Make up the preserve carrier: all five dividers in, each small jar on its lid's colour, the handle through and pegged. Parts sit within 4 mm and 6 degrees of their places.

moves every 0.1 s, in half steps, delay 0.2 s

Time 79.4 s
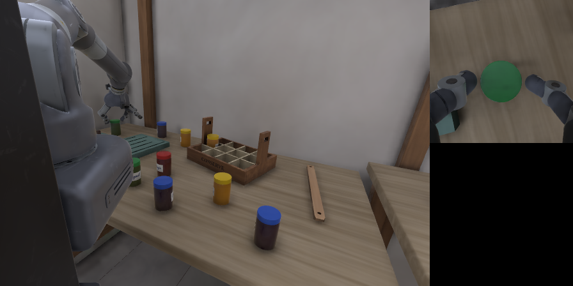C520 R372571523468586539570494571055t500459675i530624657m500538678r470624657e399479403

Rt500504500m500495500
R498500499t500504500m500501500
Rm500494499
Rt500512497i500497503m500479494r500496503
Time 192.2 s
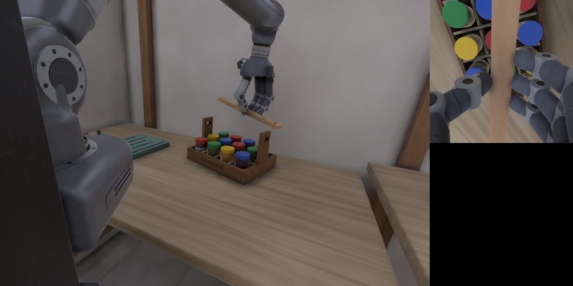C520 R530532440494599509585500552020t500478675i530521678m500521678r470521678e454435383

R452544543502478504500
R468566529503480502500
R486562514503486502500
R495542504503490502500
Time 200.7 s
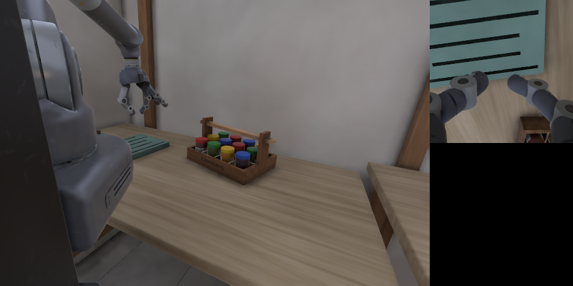C520 R416548479505600505568493573021t500473675i530622659m500518676r470622660e396448384

R413512526r500504496
R416516529
R417520527
R416524526503498499500
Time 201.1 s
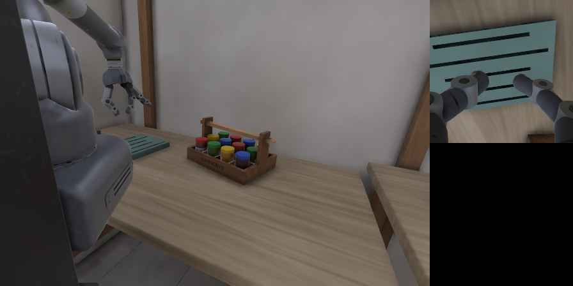C520 R397550485505600506568492573028t500473676i530624657m500524678r470622660e390455386

R419530525
R424538524
R431544524
R443552520
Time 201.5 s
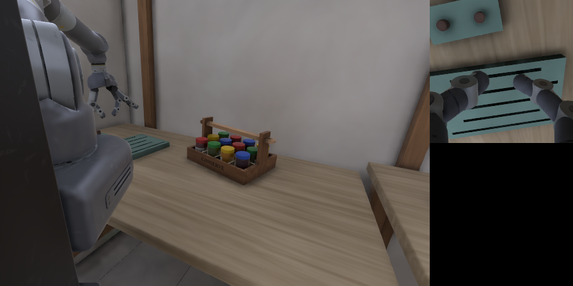C520 R378555491506600506567491574028t500473676i530624657m500524678r470622660e385467391

R457554515502500501500
R475546509
R489534505
R499518502502500501500
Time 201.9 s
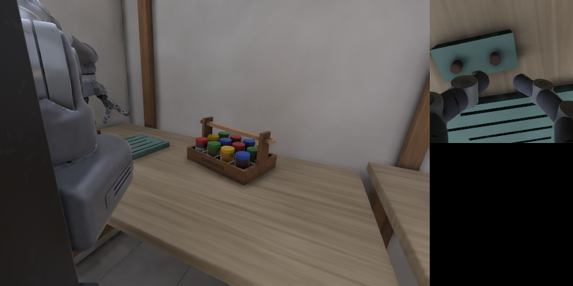C520 R366565495506600506567491574028t500473676i530624657m500524678r470622660e385482396

hold
hold
hold
hold
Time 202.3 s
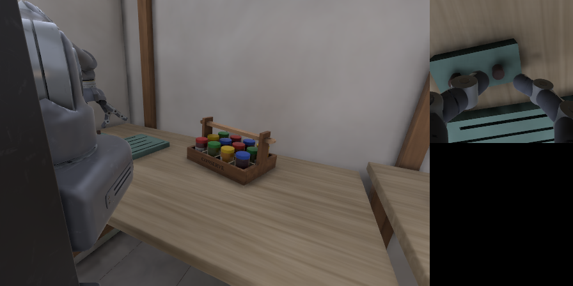C520 R364571496506600507567491573028t500473676i530624657m500524678r470622660e384485397

R501514498
R499528497
R499530497499500497500
R500520500
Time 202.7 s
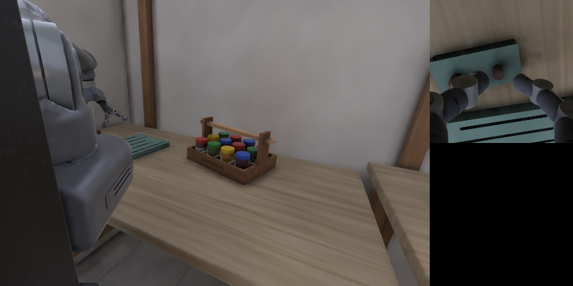C520 R363571496506600507567491574028t500473676i530624657m500524678r470622660e384485397

hold
hold
hold
R500500500
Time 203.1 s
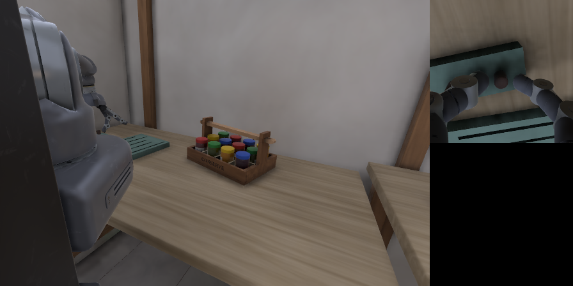C520 R363577496507599507567490574028t500473676i530624657m500524678r470622660e384488398

Rt500505500m500496500r500503497
R501502498m500495500
R501502498501498503500t500505500m500495500
Rt500505500m500495500
R502500501500500500500t500505500m500495500
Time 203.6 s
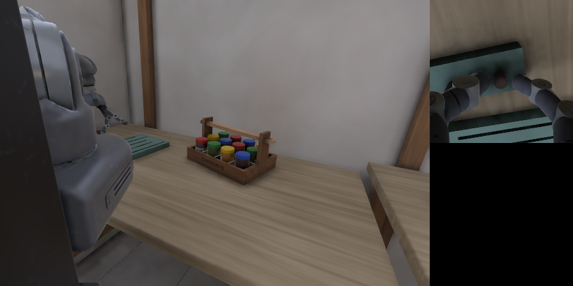C520 R364577496507599507567490574022t500476676i530624657m500522678r470621660e384488397

Rt500505500m500495500
Rt500501500m500499500
Rt500509496i500497503m500486494r500502498
Rt500517492i500493506m500472486r500498501
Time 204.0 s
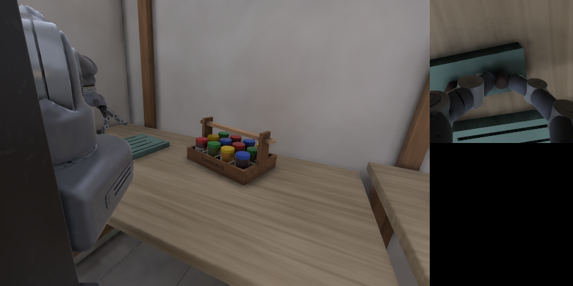C520 R363577496506600507567491574014t500481676i530624657m500518679r470621660e384488397

Rt500524488i500493506m500464480r500495504
R501496498i500492506r500493505
R501482498i500492506m500465481r500495504
R500464500i500492506r500497502e496488492
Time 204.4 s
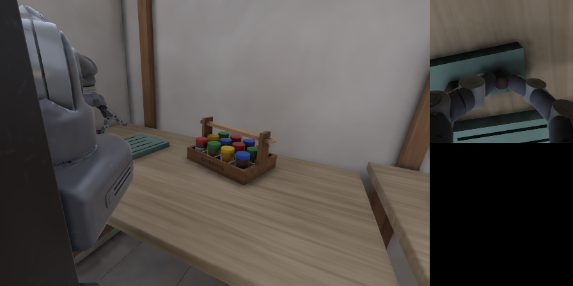C520 R363577496506600507567491574010t500482675i530621661m500516678r470617663e384488397

R508440498i500492505r500499500
R521422497i500492505
R549424492i500492505r500501499
R575440488i500492505
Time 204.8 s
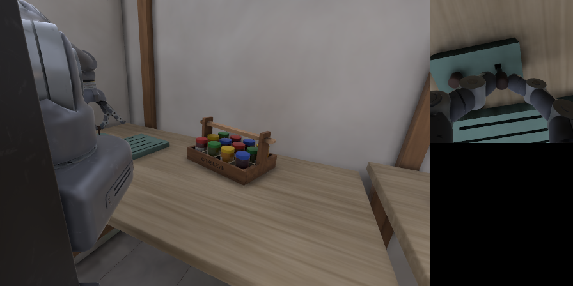C520 R364570496506600507567490574010t500483675i530610668m500516677r470607671e383484396

R593460487i500493504
R600472487
R603480486
R602482484
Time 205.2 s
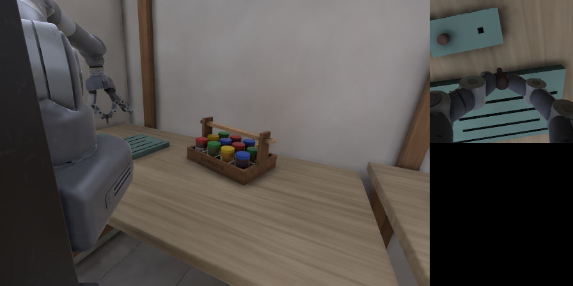C520 R379556493506600508567490574010t500483675i530601674m500516677r470603673e386469392

R602482484498502499500t500522490i500498501
R601480485e525470495
R601482485e527472496
R601482485
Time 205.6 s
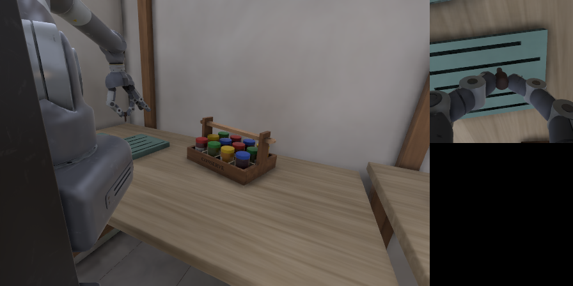C520 R402552490506600507567491574010t500483675i530599675m500516677r470603673e393458390

R604482485
R603482486
R601482485501502498500
R601480485
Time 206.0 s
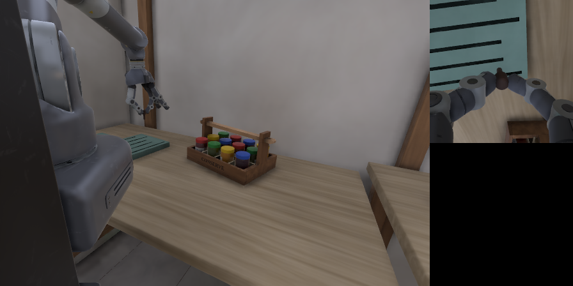C520 R425548487506600507567491573010t500483675i530597676m500516677r470603673e400451389

R602480484
R603482486
R601484485e542492509
R601482485e542494509
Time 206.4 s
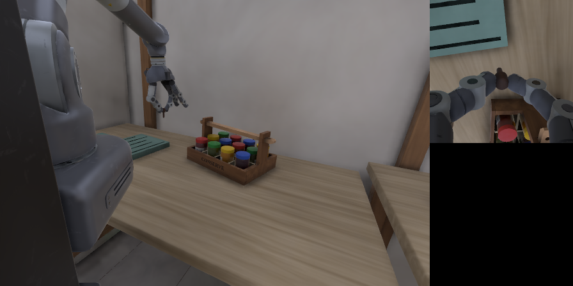C520 R447544483506599508568490573010t500483675i530597676m500516677r470603673e410446390

R602480484e548494508
R601482485e551498510
R598486486500502500500e550502512
R590492488
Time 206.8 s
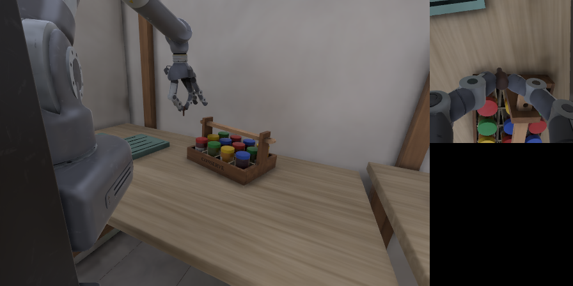C520 R470540480506600507568490573010t500483675i530597676m500516677r470603673e420444391

R566504491
R539512492
R516510498
hold
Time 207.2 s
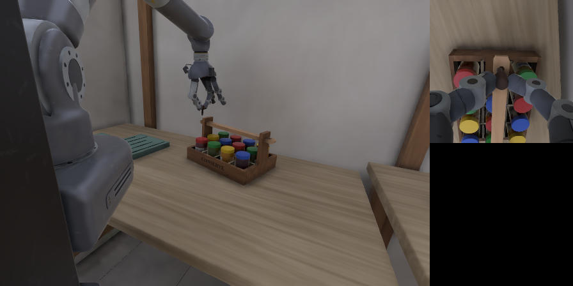C520 R489538477506600507568491572010t500483675i530597676m500516677r470603673e431445393

hold
hold
R498506499
R497512498
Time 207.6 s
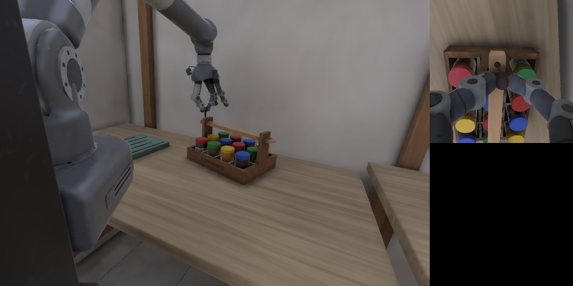C520 R491540477506600507568490572010t500483675i530597676m500516677r470603673e432445394

R497514498
R498512499
R500512500
R502516501
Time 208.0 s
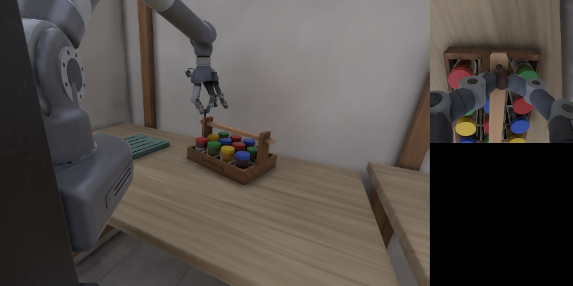C520 R491542477506600507568490572010t500483675i530597676m500516677r470603673e431445394

R500520500
R501522498
R501526498
R500532500
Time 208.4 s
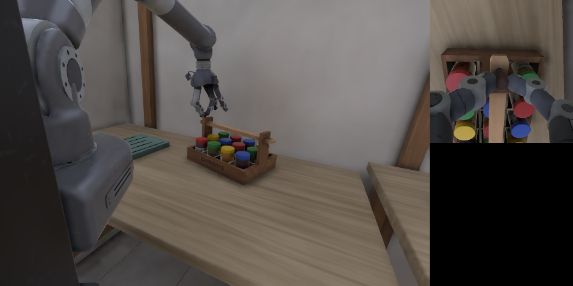C520 R491545477507600508568490572010t500483675i530597676m500516677r470603673e431447395

R500530500
R501524498
R501522498
R500522500
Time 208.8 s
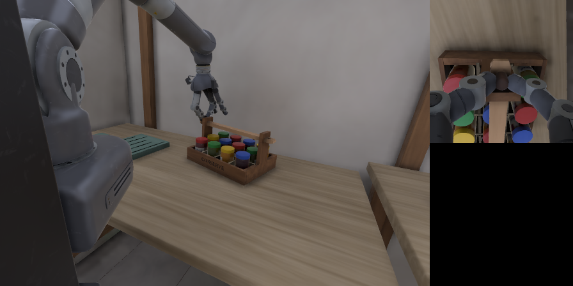C520 R491550477507599508568490572010t500483675i530597676m500516677r470603673e431448396

hold
R500518500
R500510500
R500504500
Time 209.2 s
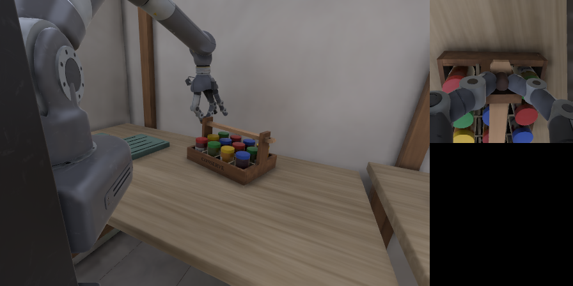C520 R491550477507599508568490572009t500483675i530597676m500516677r470603673e431448396

R500502500500500500500
hold
hold
R500502500500496500500t500518492i500499500m500471486r500505497
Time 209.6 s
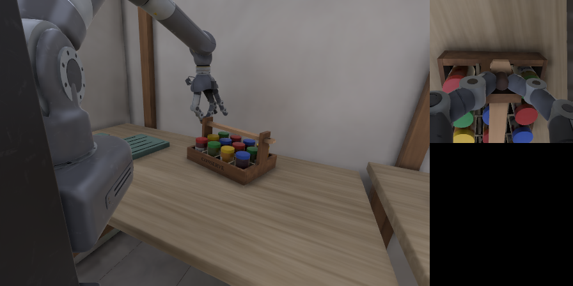C520 R491550477507599508568490572010t500483675i530597676m500516677r470603673e431448396

R500502500500494500500t500507498m500488496r500502499
Rt500499500i500501500m500501500r500501500
R501504498500498500500t500498500i500501500m500502500
Rt500497500m500503500r500499501
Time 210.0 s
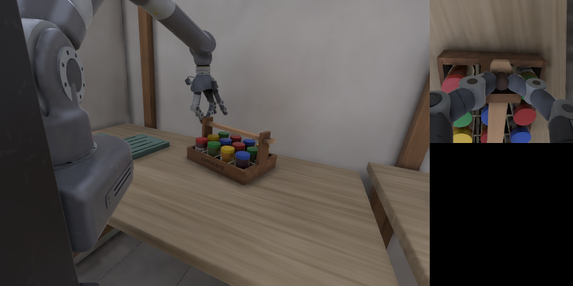C520 R491550477507599508566489574011t500482675i530596676m500517678r470605672e432448396

R501500498t500496500m500503500r500498501
R501482498t500493500i500512493m500505500r500509494
R500462500t500491501i500519488r500509494
R488440499t500492501i500520487r500518487
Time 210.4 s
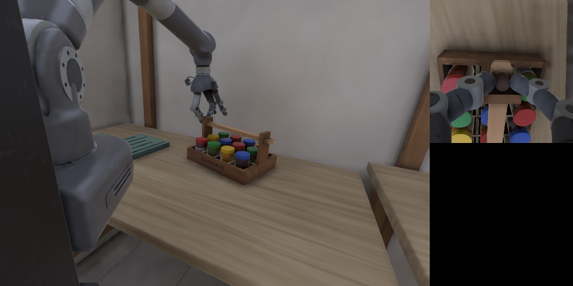C520 R490550477507599508566490574017t500480675i530598676m500520678r470602674e432448396

R470432502i500514490r500511492
R438446502t500499500i500510492m500501500e464480478
R411468504t500501500r500505496e448486480
R396492505i500504496r500505496
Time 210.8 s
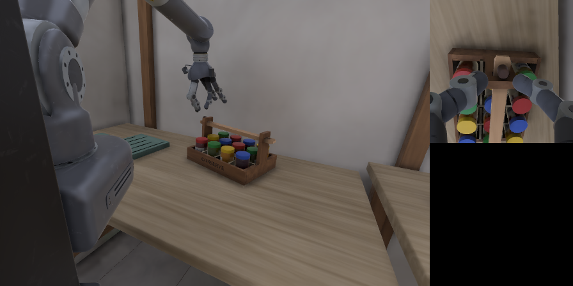C520 R486537477507599509566489574029t500472676i530619662m500524678r470615665e430443392

R391506505r500505496
R391518505497500501500i500502498r500505496
R391524505i500503497r500505496
R394528504i500503497
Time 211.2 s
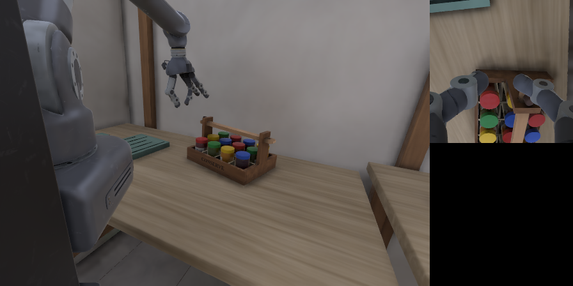C520 R463536478507599508566489574028t500473676i530621660m500524678r470620661e418440387

R394530504i500505496
R394532504r500502498e447518493
R396534505i500504496e447522493
R396532505i500501499e451522494
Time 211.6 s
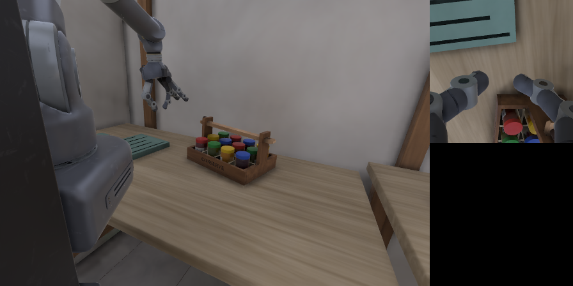C520 R439542479507600507566490574028t500473676i530623659m500524678r470623659e407442385

R397532504
R395532503
R394534504
R396534505500502500500
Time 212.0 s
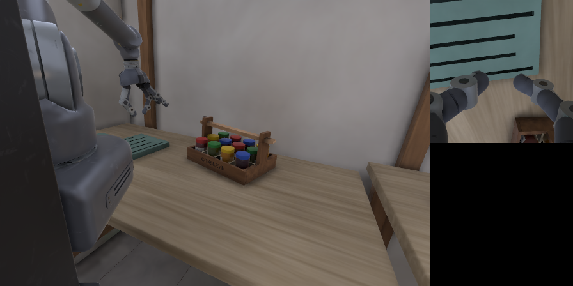C520 R416549480507600507566490574028t500473676i530625657m500524678r470623659e396447383

R396534505
R397534504
R397532504e458544498
R397534504e460548500
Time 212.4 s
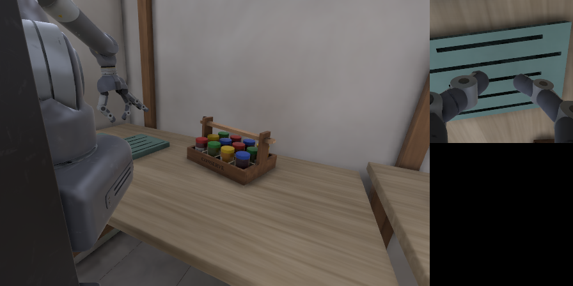C520 R395556481507600507567490574028t500473676i530625657m500524678r470623659e387454383

R397536504e466550504
R401538504e471554507
R410538505e476554508
R434534502e483542508
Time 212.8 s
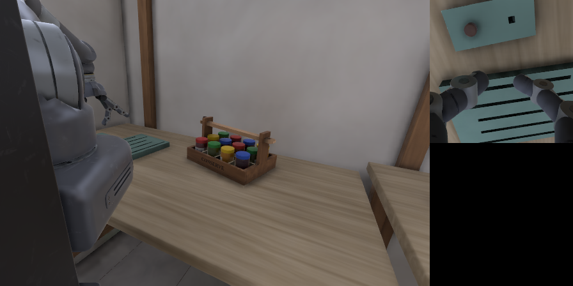C520 R372564482507600507567490574028t500473676i530625657m500524678r470623659e378465383

R460526502e489530505
R483514501
hold
hold
